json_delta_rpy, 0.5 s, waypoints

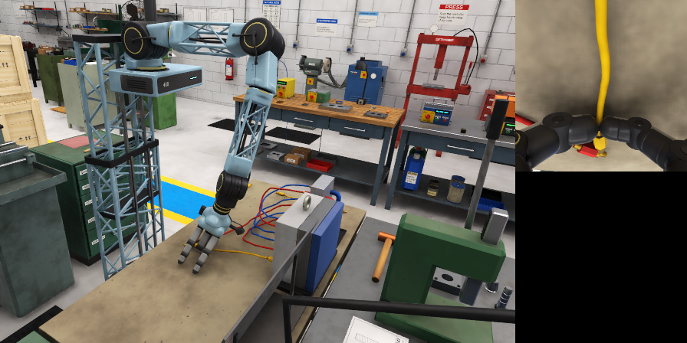R 442 -277 10, -35 -6 -94, 4 -100 5, 0, tips 0 -15 157, 30 119 161, 0 9 160, -30 104 172. Base. Camera 925 -1160 746, -29 87 -40, 94 34 5

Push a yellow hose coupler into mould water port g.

{"arm": {"position": {"x": 15.8, "y": 0.4, "z": 50.0}, "rotation": {"roll": -0.8, "pitch": -0.2, "yaw": -16.6}, "thumb": {"thumb_x": 0.0, "thumb_y": 7.3, "thumb_z": -3.7}, "index": {"index_x": 0.0, "index_y": -14.8, "index_z": 10.0}, "middle": {"middle_x": 0.0, "middle_y": -13.0, "middle_z": -8.0}, "ring": {"ring_x": 0.0, "ring_y": -9.1, "ring_z": 4.4}}, "base": {"forward": 0.5, "left": 0.0, "turn_left": 0.0}}
